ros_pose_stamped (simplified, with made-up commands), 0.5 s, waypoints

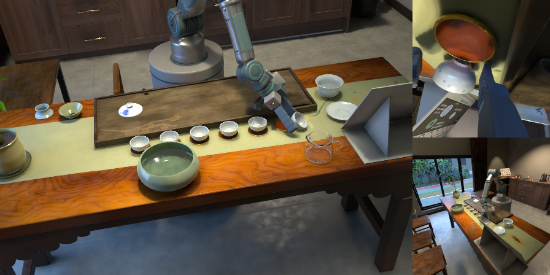R 639 116 -5, 41 53 -75, -79 61 0, 82. Base. Camera 1690 -800 977, -70 36 -61, 50 86 -6
pose: {position: {x: 0.6387, y: 0.1159, z: -0.0051}, orientation: {x: -0.412, y: 0.838, z: 0.156, w: 0.321}}
gripper: {position: 0.0823}
base: {forward: 0.0000, left: 0.0000, turn_left: 0.000}

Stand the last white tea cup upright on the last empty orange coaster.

pose: {position: {x: 0.6367, y: 0.1193, z: -0.0034}, orientation: {x: -0.417, y: 0.847, z: 0.144, w: 0.296}}
base: {forward: 0.0001, left: -0.0004, turn_left: 0.000}
